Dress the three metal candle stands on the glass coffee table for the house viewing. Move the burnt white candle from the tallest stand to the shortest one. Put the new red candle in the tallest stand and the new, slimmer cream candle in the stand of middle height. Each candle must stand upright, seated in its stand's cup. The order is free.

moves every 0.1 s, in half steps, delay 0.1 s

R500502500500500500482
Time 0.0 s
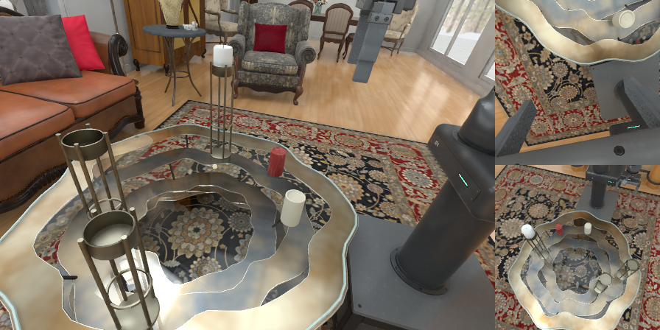C534 R548521356500600500524500597110e635423385

R496504510
R491506523501502503500
R480508544501504506500
R470508564502504508500
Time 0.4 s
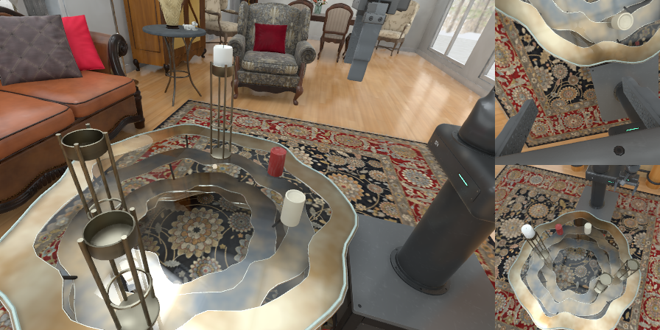C534 R546522360498600500525500597097e635423386

R461510582502504508500
R457512593503506511500
R453514603504506512500
R454514605504506512500
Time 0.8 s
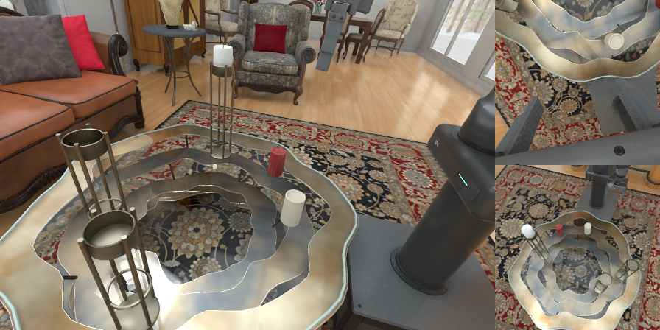C534 R537524379491600502529500596092e632424389

R454514605504506512500
R455514604504506512500
R455512604506506513500
R456512605506506513500
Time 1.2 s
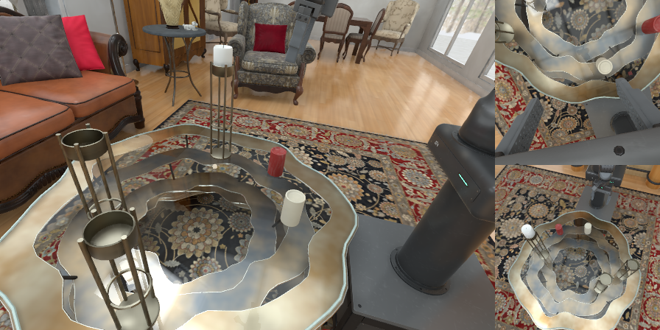C534 R527526401483598506533500594092e627426393

R461514605506508513500
R463514606506508513500
R463514606506508513500
R463514609505508515500
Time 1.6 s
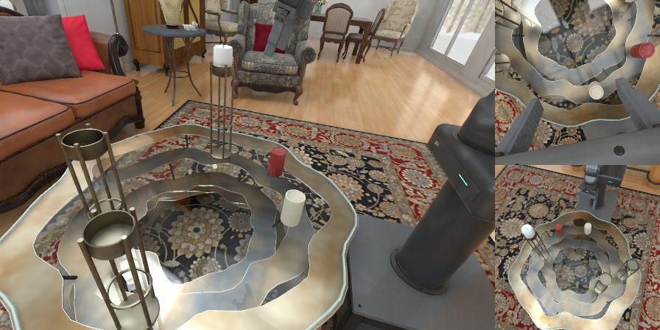C534 R518529423475596511538500593092e620428397

R464514607505510515500
R466514608508510514500
R464514607508510514500
R465514610508510514500
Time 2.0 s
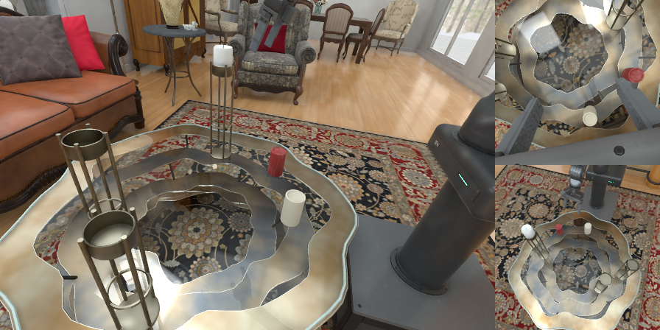C534 R511531446466593517544500590092e614432404

R465514610508508514500
R464514607508508514500
R464514607508508514500
R464514607509506512500
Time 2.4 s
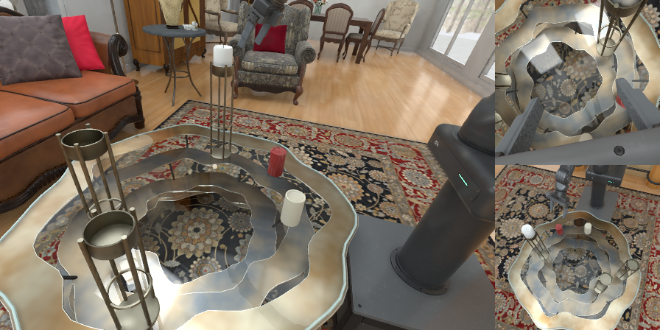C534 R503534469458588523550500587092e606438413

R464514607509506512500
R464514607509506515500
R465516606508504514500
R466516601509504512500
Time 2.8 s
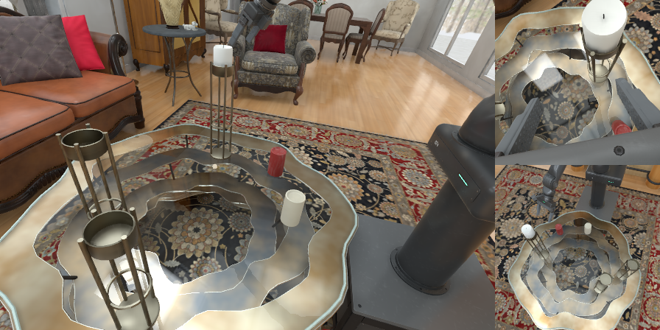C534 R495537491451582530553500585092e600446425

R469516589507504511500
R474514573506502509500
R480512556505502508500
R483512534
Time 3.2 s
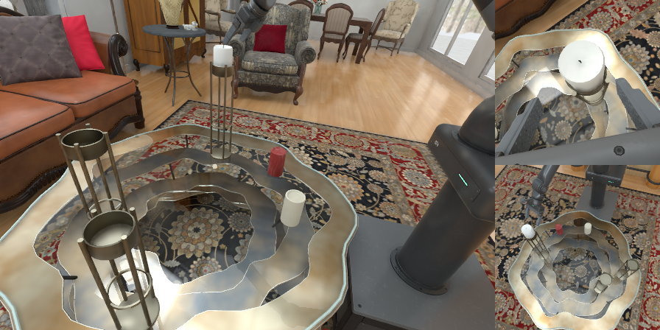C534 R489539507447578534555500584092e595455434

R491508518502500504500
R496506507502500501500
hold
hold
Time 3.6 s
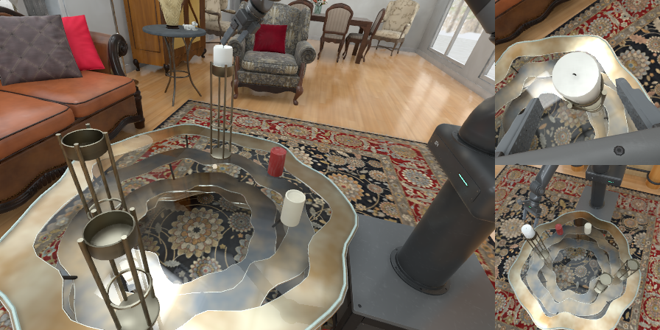C534 R488540509446577535555500584092e594457436

R502502501
R494512506
R486524510
R475540518
R468550525
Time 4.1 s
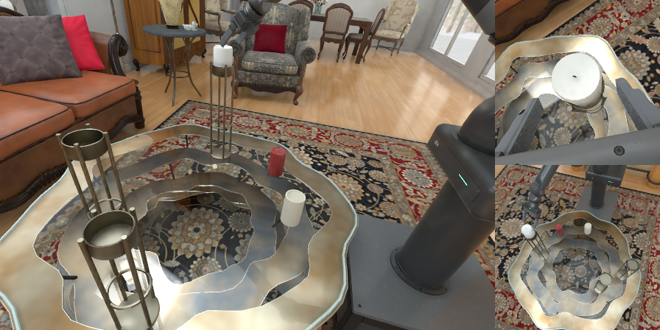C534 R486543511446577535555500584092e592461438

R465554526
R469548521
R474536515
R484526511
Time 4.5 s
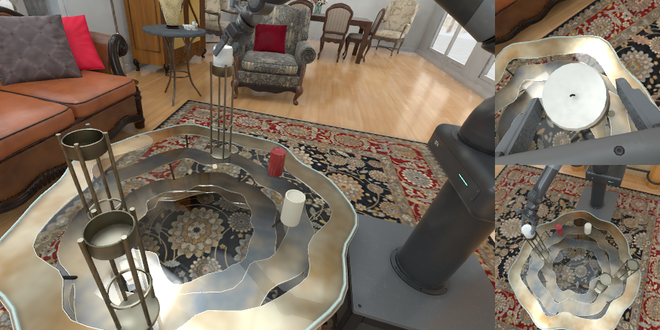C534 R479553516446577535555500584092e586472442

hold
hold
R500502500
hold
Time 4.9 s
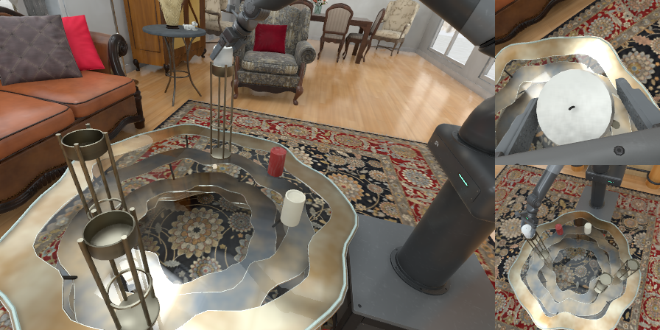C534 R477555517446577535555500584092e585474443

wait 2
R500502500500500500460
R500502500500500500460
R500502500500500500460
hold
R500502500500500500460
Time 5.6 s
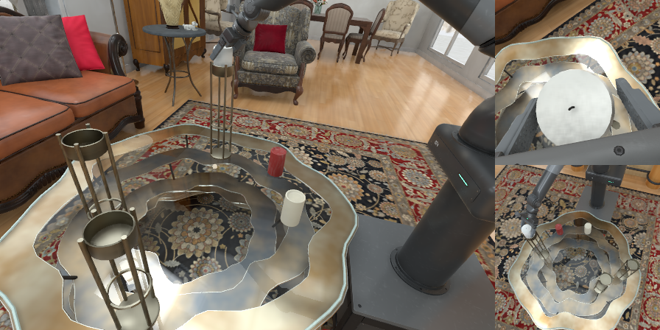C534 R477556517446577535555500584084e585474443

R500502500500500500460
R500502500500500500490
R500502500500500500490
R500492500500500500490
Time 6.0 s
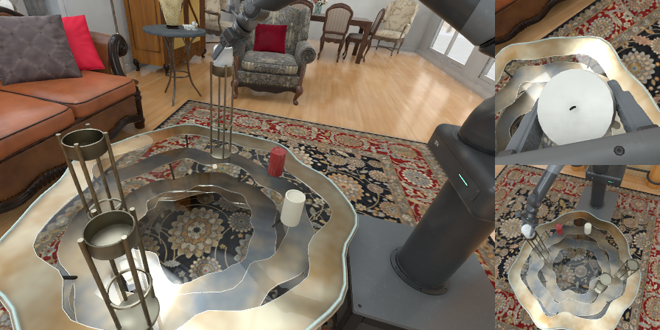C534 R477556517446577535555500584073e585474443

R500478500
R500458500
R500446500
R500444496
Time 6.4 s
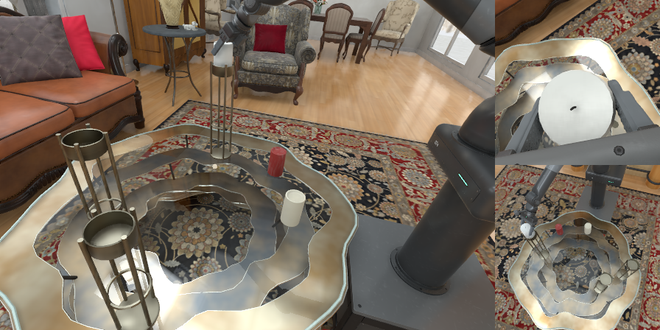C534 R477548517446576535555500584074e586471442

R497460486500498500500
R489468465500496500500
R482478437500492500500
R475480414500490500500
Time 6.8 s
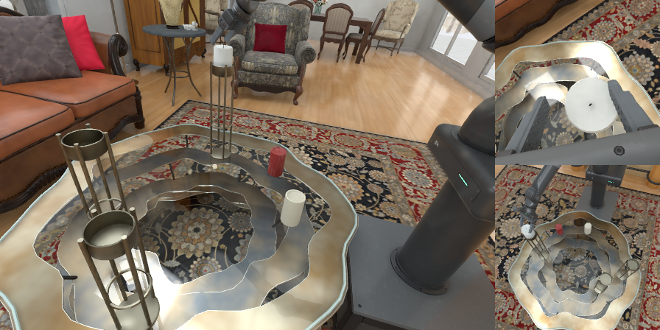C534 R475540510445576534552500585074e587466437

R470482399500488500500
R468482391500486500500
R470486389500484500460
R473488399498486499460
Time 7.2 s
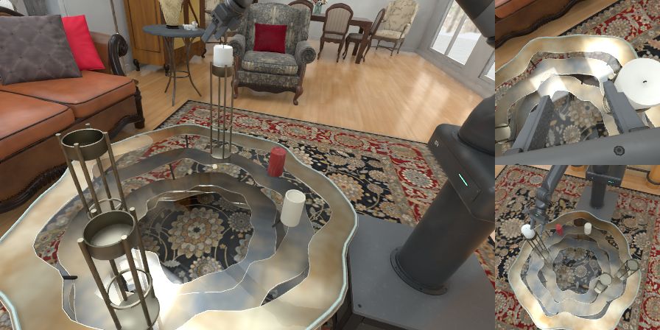C534 R469536488442576528544500590063e588460427

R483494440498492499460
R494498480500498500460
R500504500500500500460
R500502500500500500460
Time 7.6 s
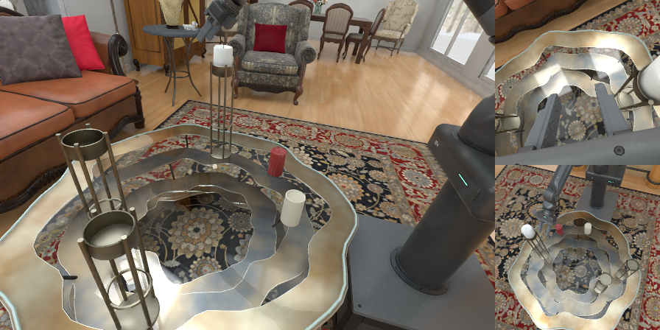C534 R467535480441577526541500591035e587458424

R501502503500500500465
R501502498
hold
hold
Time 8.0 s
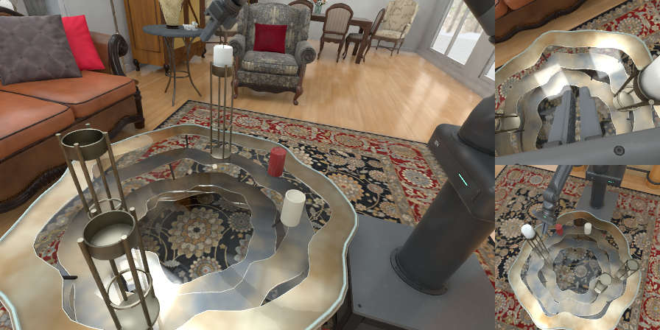C534 R467535479441577526541500591000e588458424

R510500511500502500540
R522498521500504500540
R540492534500506500540
R553490544500508500540
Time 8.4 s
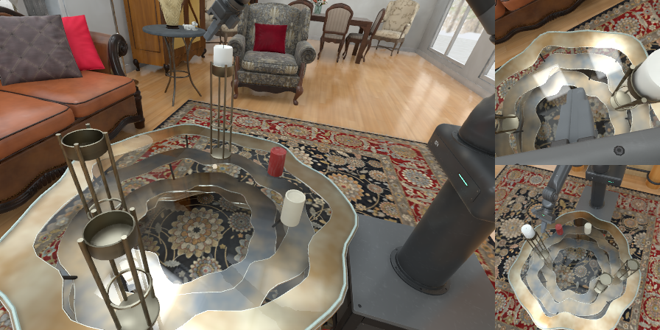C534 R472534483442577528543500590000e590456425

R565488559498510499540
R572496570498512499540
R565506578500512500540
R550520575501512498540
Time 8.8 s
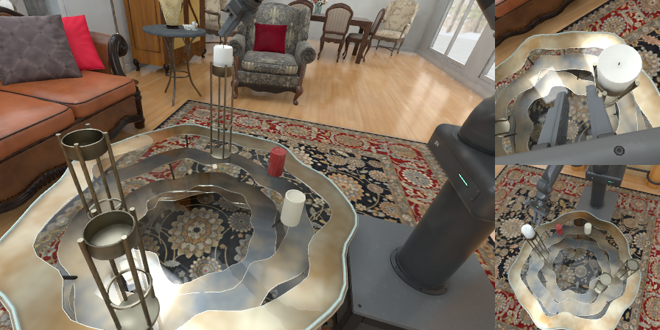C534 R485533497444577532550500587032e597451430

R530530566500510500540
R513534551500508500540
R501532533500504500540
R494524517500502500532
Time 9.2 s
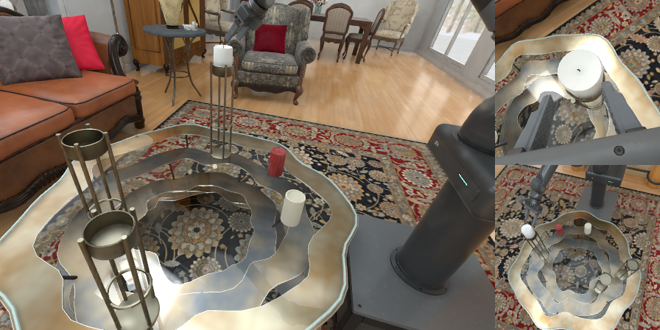C534 R489539509446577535555500584068e596455435

R496512510
hold
R500502500
hold
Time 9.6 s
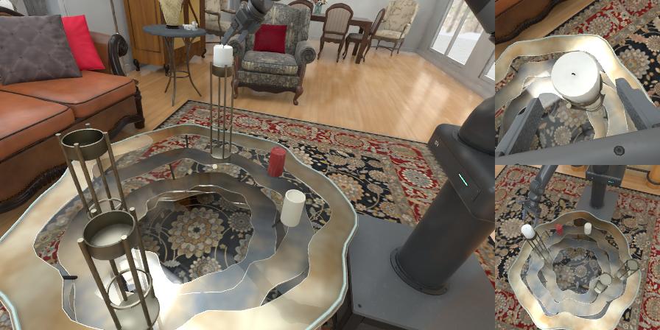C534 R488540510446577535555500584091e595457436

hold
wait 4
R492512505
R485524509
R473542516
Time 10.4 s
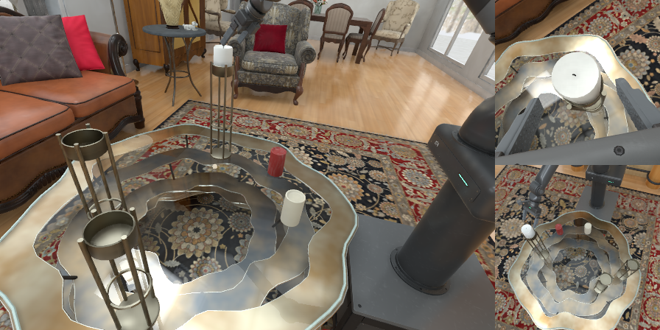C534 R487542511446577535555500584091e593459437

R465550523
R464556525
R469548521
R476538516
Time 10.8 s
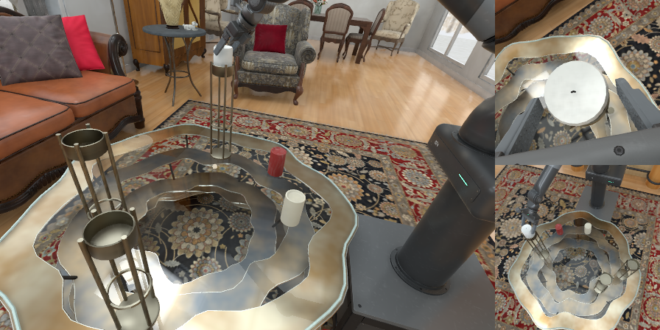C534 R480553515447577535555500584091e587470441

R484526511502500501500
R491514506
hold
hold
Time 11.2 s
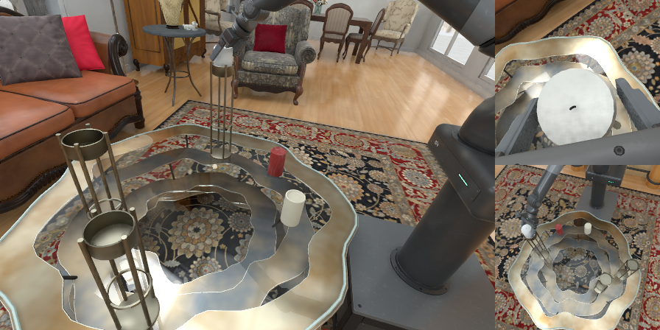C534 R477556517446577535555500584091e585474443

hold
R500502500500500500460
R500502500500500500460
R503502499500500500460
hold
R500502500500500500460
R499502502500500500460
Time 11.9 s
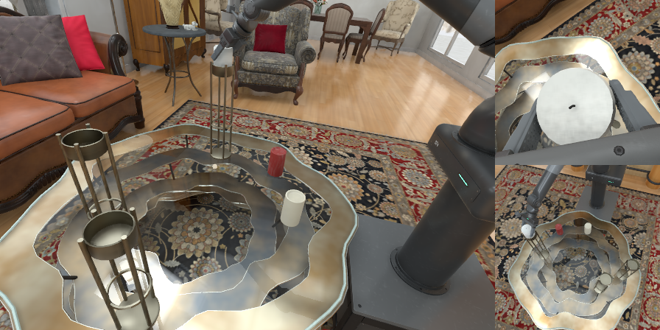C534 R477556517446577535555500584074e585474443

R500502500500500500490
R500502500500500500490
R500494500500500500490
R500478500
R500458500
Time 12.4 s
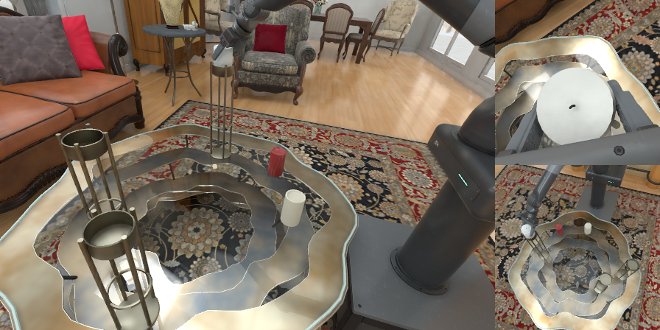C534 R477554517446577535555500584073e585473442

R500444500
R499444494
R495454485500498500500
R489464465500494500500
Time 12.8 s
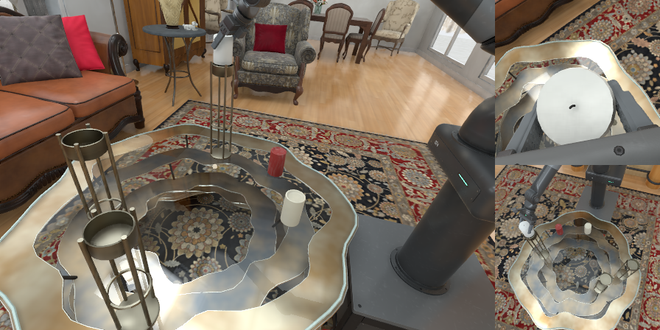C534 R477544515446577535555500584073e587469440

R481474439500492500500
R475478414500490500500
R470480397500486500500
R468480391500486500500
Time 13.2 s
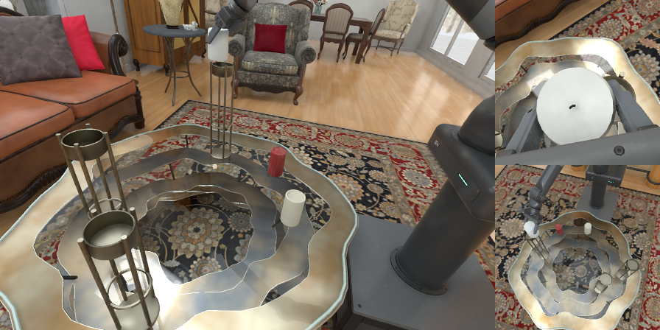C534 R472538499444577531548500588073e587463433

R468482388500486500500
R468484388500484500500
R470488389500484500500
R469488387500484500500
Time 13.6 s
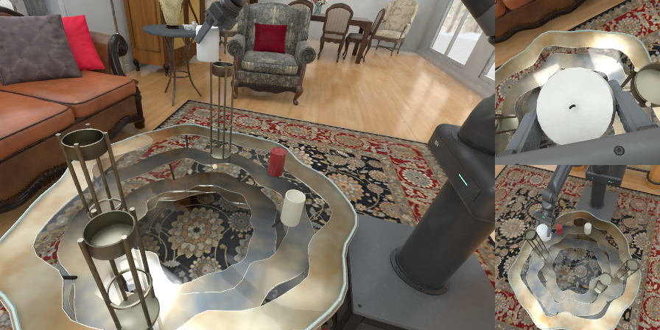C534 R466535476441577525538500592073e587458423

R469488387500484500500
R471490388500484500500
R472490389499484502500
R471494388499484502500
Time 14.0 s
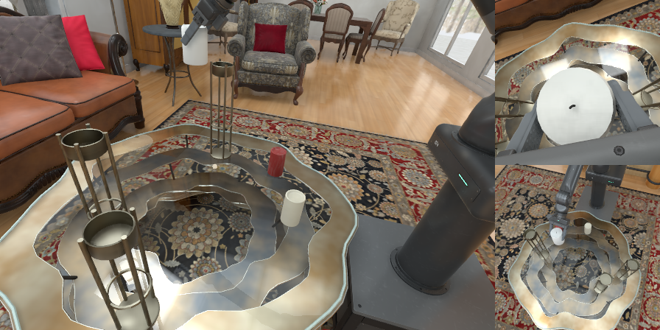C534 R460533452438577518527500596073e587456414

R471496388500484500500
R473498384500484500500
R476500386500484500500
R476504386500484500500
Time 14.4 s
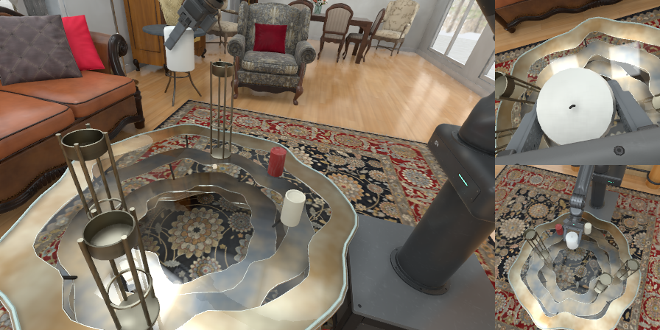C534 R454532428436577510516500599073e585456406

R476506386500484500500
R479510386500486500500
R483514386500486500500
R483518386500484500500
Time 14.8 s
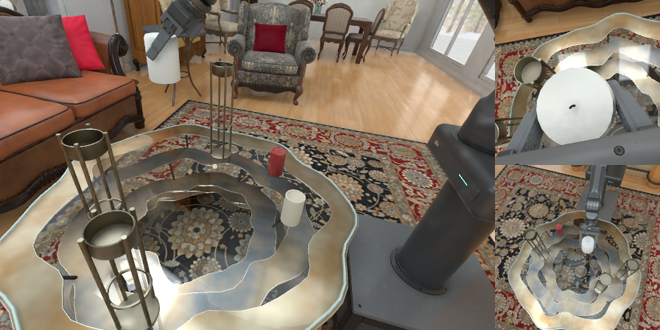C534 R450534404436577504505500600073e582458397

R485522387499484502500
R487528388500486500500
R489530388500486500500
R493536390500486500500
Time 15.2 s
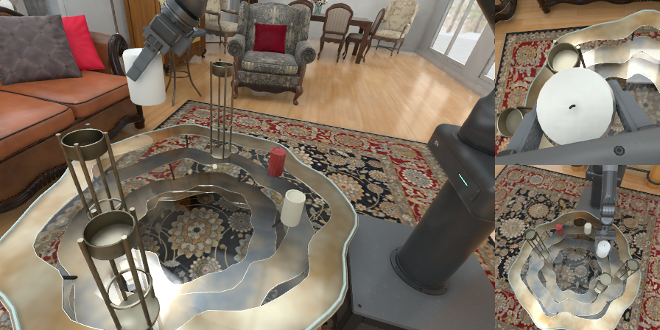C534 R447540380436577497494500600073e579462388

R496540392499486502500
R495542391500486500500
R496542392500486500500
R496544392500486500500
